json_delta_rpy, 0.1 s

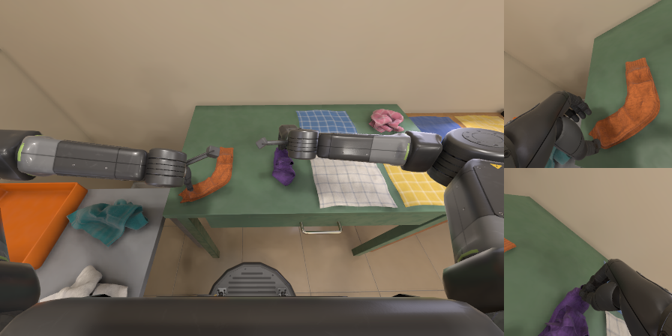R 533 -112 938, 24 -1 -97, 97 0 24, 0, tips 13 44 124, 22 46 124, 4 51 126, -13 47 121, -28 49 109. L 380 207 943, 0 0 -100, -86 -50 0, 48, tips 15 -16 124, 21 -78 126, 4 -79 125, -13 -79 122, -27 -81 109. Base. Head 0 52. Camera 75 0 1414, 60 0 -80, 0 -100 0

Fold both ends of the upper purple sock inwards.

{"right": {"position": {"x": -3.9, "y": 0.3, "z": 2.0}}}
